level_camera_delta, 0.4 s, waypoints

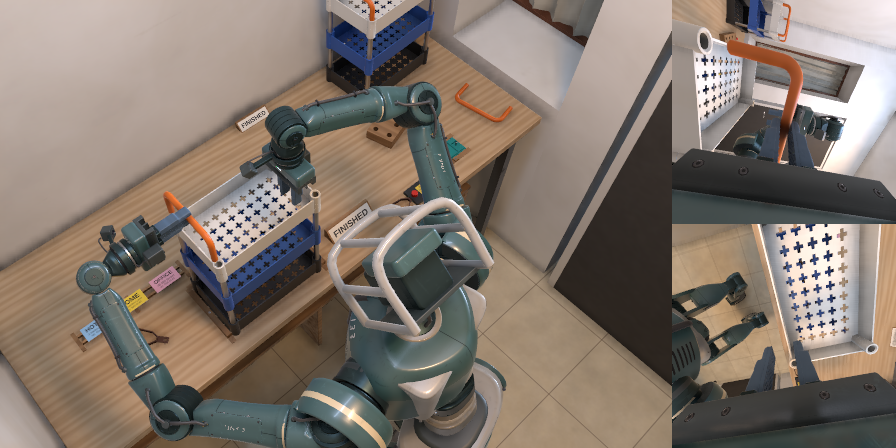R -83 1185 849, 0 100 0, -67 0 74, 27. L -291 1164 775, 75 0 67, 0 -100 -1, 13. Base. Camera 2317, 1 84 55, 100 -1 0

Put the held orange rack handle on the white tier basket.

R500500500 L501504501500500500487
